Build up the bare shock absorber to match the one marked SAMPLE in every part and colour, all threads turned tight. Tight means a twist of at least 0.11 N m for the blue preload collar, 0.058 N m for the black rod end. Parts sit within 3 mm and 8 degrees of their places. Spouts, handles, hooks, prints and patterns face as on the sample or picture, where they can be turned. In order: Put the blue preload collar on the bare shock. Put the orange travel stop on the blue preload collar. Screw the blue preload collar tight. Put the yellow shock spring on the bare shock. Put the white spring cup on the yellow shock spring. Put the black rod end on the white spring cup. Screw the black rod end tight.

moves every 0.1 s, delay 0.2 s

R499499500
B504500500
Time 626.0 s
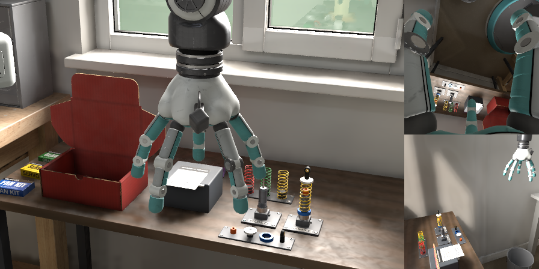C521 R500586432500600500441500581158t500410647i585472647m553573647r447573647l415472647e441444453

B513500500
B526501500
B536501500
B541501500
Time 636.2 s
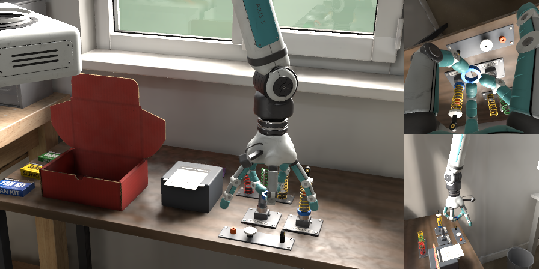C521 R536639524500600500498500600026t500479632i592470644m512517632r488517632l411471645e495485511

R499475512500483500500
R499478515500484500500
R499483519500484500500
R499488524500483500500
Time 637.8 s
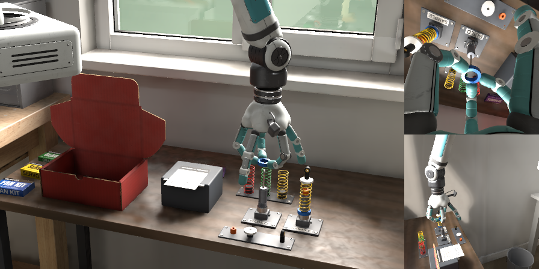C521 R536632547500600500438500578025t500479632i590471645m512516632r488517632l411471645e488482523

R500524499
R500528499
R499526499
R500520499
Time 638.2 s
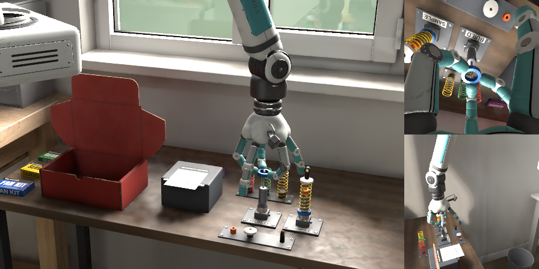C521 R536642547500600500438500578025t500479632i590471645m512516632r488517632l411471645e491490524

R500516499
R499515499
R499515499
R499514499
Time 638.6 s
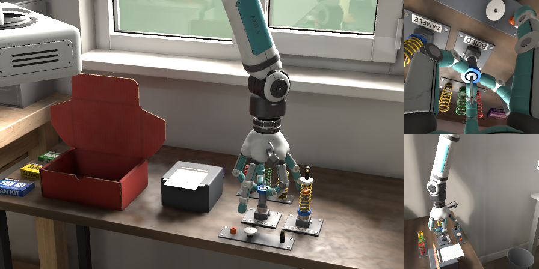C521 R536649547500600500438500578025t500479632i590471645m512516632r488517632l411471645e493496525

R499513499
R500511500
R500506499
R500501499
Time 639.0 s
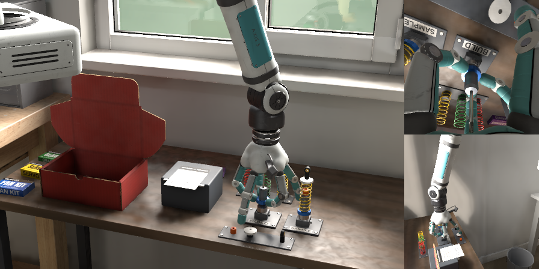C521 R536656547500600500438500578025t500479632i590471645m512516632r488517632l411471645e494502526

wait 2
Rt500502499m499499499r501498499
Rt500499500m500499500r500499500
Rm500501500r500501500
Rt500499500m500501500r499501500
Rt500499500m501501500
Rt500499500m501501500r499501500
Rt500496500m503504500r497504500
R499498500m502503500
R499491500i508498496m502503500r498502500l492498496
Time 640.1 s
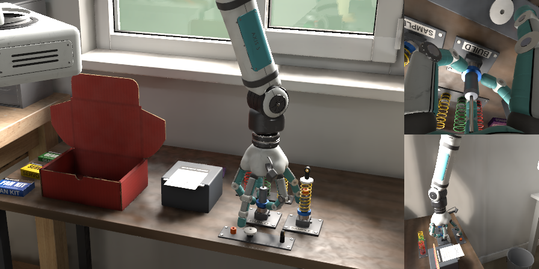C521 R536657547500600500438500578030t500477633i590471645m513518633r487519633l411471645e494503526

R500480499i513496492l487496492
R500466499i513496492l485496491
R499455499i512496491l487496491
R500448499i511496491l489496491
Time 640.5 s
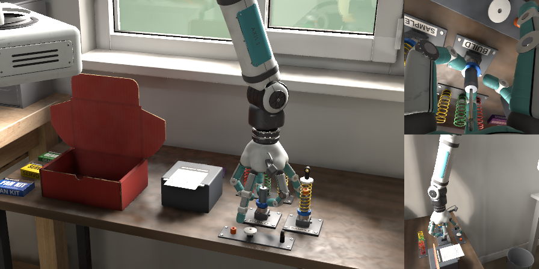C521 R536653547500600500438500578037t500474633i596469642m516521633r484522633l404469642e493500525

R499446499i509497493
R496453496l495498496
R492463492
R489477488i501500499
